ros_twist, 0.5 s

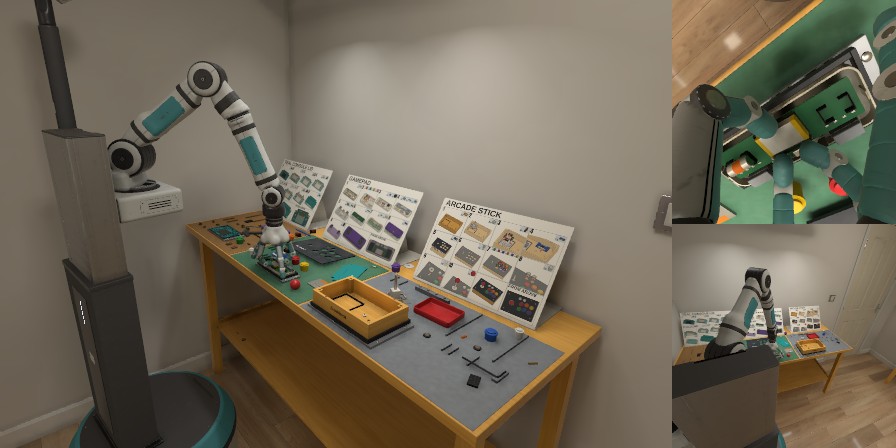R 375 -321 881, 0 2 -100, 99 -12 0, 27, tips 0 -22 133, 99 -32 140, 13 17 133, -13 16 133, -99 -32 140. Base. Camera -423 -1377 1465, 69 66 -31, 69 -72 1

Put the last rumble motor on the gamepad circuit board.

twist: {linear: {x: 0.000, y: -0.001, z: 0.017}, angular: {x: 0.00, y: 0.00, z: 0.00}}
gripper: {position: 0.028}
thumb: {thumb_x: 0.000, thumb_y: 0.002, thumb_z: 0.000}
index: {index_x: 0.019, index_y: -0.005, index_z: -0.014}
middle: {middle_x: -0.001, middle_y: 0.001, middle_z: -0.002}
ring: {ring_x: -0.001, ring_y: 0.002, ring_z: -0.001}
little: {little_x: -0.019, little_y: -0.005, little_z: -0.015}
cmd_vel: {linear: {x: 0.000, y: 0.000}, angular: {z: 0.000}}
